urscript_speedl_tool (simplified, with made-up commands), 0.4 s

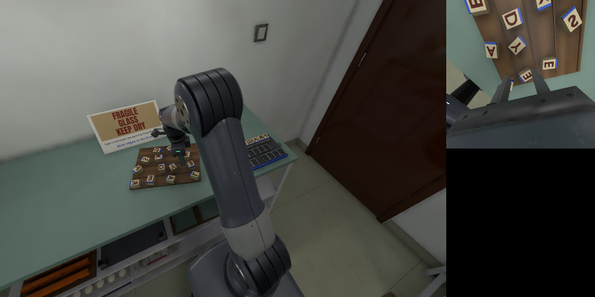R -175 583 489, 0 100 0, -17 0 99, 46. Base. Head -26 47. Camera 1522, 0 73 69, 100 0 0

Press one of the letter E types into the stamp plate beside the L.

speedl(in_tool([0.222, -0.066, 0.014, -0.01, 0.00, 0.22]), a=5)
rq_move(148)
set_base([0.000, 0.000, 0.000])
set_head([0.00, 0.00])
